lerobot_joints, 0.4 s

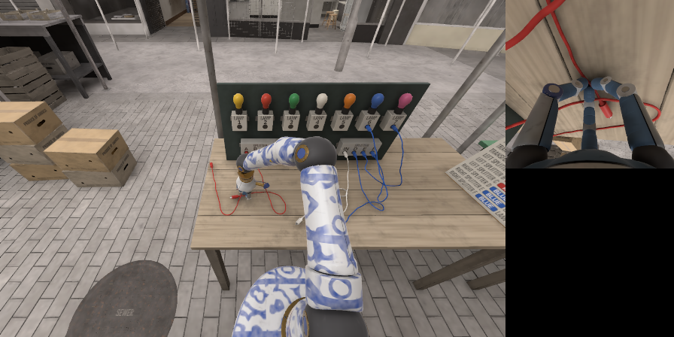R joints 3 57 34 89 129 -40 99, 590 181 15, 17 2 -99, -71 69 -11, 6, tips 0 -12 147, 10 6 146, -9 4 147. Torso joints 568. Base. Head 0 46. Camera 20 151 774, 70 0 -72, 0 -100 0
{"j1.pos": 3.1, "j2.pos": 57.3, "j3.pos": 34.4, "j4.pos": 89.3, "j5.pos": 128.7, "j6.pos": -39.8, "j7.pos": 99.3, "grip.pos": 4, "thumb_x.pos": 0.0, "thumb_y.pos": -11.7, "thumb_z.pos": 147.3, "index_x.pos": 9.8, "index_y.pos": 5.6, "index_z.pos": 145.7, "middle_x.pos": -8.6, "middle_y.pos": 3.9, "middle_z.pos": 147.2, "t1.pos": 568.4, "forward.pos": 0.0, "left.pos": 0.0, "turn_left.pos": 0.0, "pan.pos": 0.1, "tilt.pos": 45.8}

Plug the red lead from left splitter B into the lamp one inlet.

{"j1.pos": 3.0, "j2.pos": 57.7, "j3.pos": 34.2, "j4.pos": 89.1, "j5.pos": 128.5, "j6.pos": -39.7, "j7.pos": 99.3, "grip.pos": 0, "thumb_x.pos": 0.0, "thumb_y.pos": -11.2, "thumb_z.pos": 146.7, "index_x.pos": 5.2, "index_y.pos": 3.1, "index_z.pos": 147.0, "middle_x.pos": -1.8, "middle_y.pos": 1.1, "middle_z.pos": 147.2, "t1.pos": 568.1, "forward.pos": 0.0, "left.pos": 0.0, "turn_left.pos": 0.0, "pan.pos": 0.1, "tilt.pos": 45.8}
